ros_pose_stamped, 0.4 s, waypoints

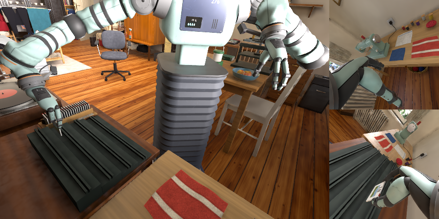R 343 -525 884, -7 -6 -100, 73 68 -9, 31, tips 13 8 104, 13 67 105, 5 38 53. L 389 113 1060, 0 0 -100, -100 0 0, 81, tips 13 10 103, 18 -89 104, 3 -90 105. Base. Camera 807 -256 1217, -84 15 -52, 13 99 7
right_pose: {position: {x: 0.3432, y: -0.5255, z: 0.8842}, orientation: {x: -0.398, y: -0.916, z: 0.039, w: 0.019}}
right_gripper: {position: 0.0310}
right_thumb: {thumb_x: 0.0125, thumb_y: 0.0084, thumb_z: 0.1045}
right_index: {index_x: 0.0130, index_y: 0.0666, index_z: 0.1050}
right_middle: {middle_x: 0.0054, middle_y: 0.0376, middle_z: 0.0525}
left_pose: {position: {x: 0.3889, y: 0.1130, z: 1.0598}, orientation: {x: 0.707, y: -0.707, z: -0.001, w: 0.001}}
left_gripper: {position: 0.0806}
left_thumb: {thumb_x: 0.0127, thumb_y: 0.0103, thumb_z: 0.1033}
left_index: {index_x: 0.0178, index_y: -0.0891, index_z: 0.1043}
left_middle: {middle_x: 0.0035, middle_y: -0.0896, middle_z: 0.1052}
base: {forward: 0.0000, left: 0.0000, turn_left: 0.000}

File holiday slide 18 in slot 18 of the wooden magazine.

right_pose: {position: {x: 0.2661, y: -0.5760, z: 0.8842}, orientation: {x: -0.399, y: -0.916, z: 0.040, w: 0.021}}
right_gripper: {position: 0.0159}
right_thumb: {thumb_x: 0.0129, thumb_y: 0.0176, thumb_z: 0.1034}
right_index: {index_x: 0.0137, index_y: 0.0586, index_z: 0.1041}
right_middle: {middle_x: 0.0054, middle_y: 0.0371, middle_z: 0.0531}
left_pose: {position: {x: 0.3890, y: 0.1135, z: 1.0594}, orientation: {x: 0.707, y: -0.707, z: 0.000, w: 0.001}}
base: {forward: 0.0000, left: -0.0001, turn_left: 0.000}
